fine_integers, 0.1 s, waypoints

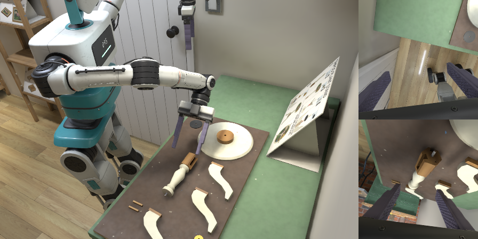R 463 -221 911, -23 -74 -63, 97 -21 -11, 80. L 432 297 1098, 0 0 -100, 0 -100 0, 128. Base. Camera 598 -972 1652, -15 77 -62, 99 14 -8
46290,-22109,91064,18894,16168,-9995,8023,43207,29669,109837,31416,16,13,12800,0,0,0

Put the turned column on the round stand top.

46412,-22385,89860,21058,14456,-8878,8023,43230,29647,109816,31418,17,11,12800,2,5,1
